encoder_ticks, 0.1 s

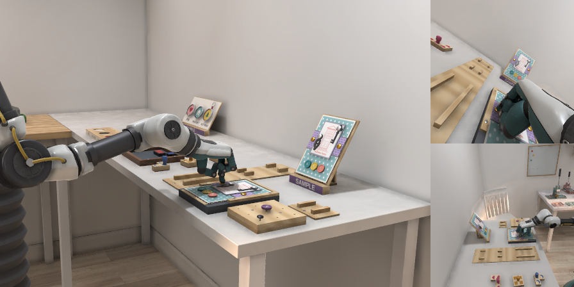R joints 10 16 93 4 -44 19, 564 -343 38, 38 0 -93, 90 -22 37, 0, tips 21 44 80, 17 46 124, 6 44 74, -10 40 66, -22 38 60. Torso joints 355. Base. Camera -246 -1261 379, 64 74 -20, 76 -65 1
2164,2226,3109,2093,1547,2268,0,21,44,80,17,46,124,6,44,74,-10,40,66,-22,38,60,355,0,0,2048

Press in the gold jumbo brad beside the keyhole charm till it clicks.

2164,2217,3072,2091,1569,2263,0,22,45,81,17,48,124,6,44,74,-10,40,66,-22,38,60,354,0,0,2048
